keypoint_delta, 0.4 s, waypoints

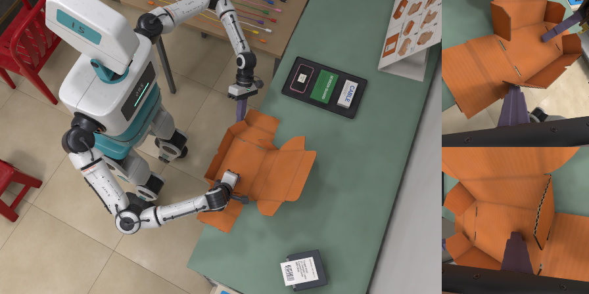R -3 1546 497, 27 81 53, -35 59 -72, 0. L 13 1526 728, -11 77 -63, -67 -53 -53, 0. Base. Camera 2422, -4 93 38, 100 4 0

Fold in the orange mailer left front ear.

R500511501498502500498502499 L512491443497501502504497496 B500500500
